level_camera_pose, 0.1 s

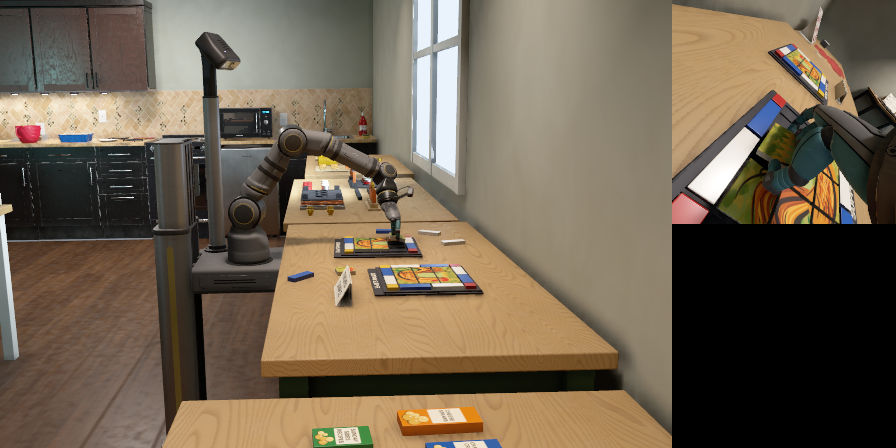R 182 444 2047, 11 99 0, -1 0 -100, 28, tips 13 12 91, 13 68 91, 5 37 53. Base. Camera 476, 0 19 98, 100 1 0
R545611762511599500499500400028t500500500i500500500m500500500 B500500500

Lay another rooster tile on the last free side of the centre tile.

R545612762511599500500500400013t500505499i500495499
